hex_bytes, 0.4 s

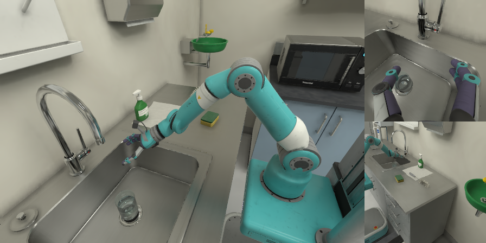R -219 454 469, -87 48 -14, -17 -2 98, 93, tips 0 -54 122, 10 54 123, -10 53 123. Camera 1429, -1 57 82, 100 2 0

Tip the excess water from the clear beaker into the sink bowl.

5816398588F66B578C1DA800800800800800800800800800
